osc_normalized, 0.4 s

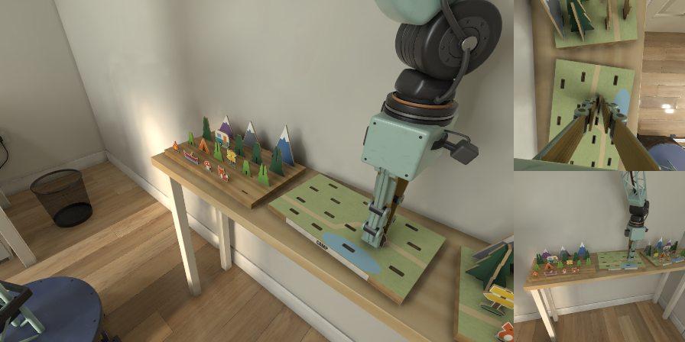R 996 176 810, 1 0 -100, -59 -81 0, 16. Camera 844 -232 1184, -18 82 -54, 98 21 0

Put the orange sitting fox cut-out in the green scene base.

[0.000, -0.001, 0.168, 0.000, 0.000, 0.000, 0.82]
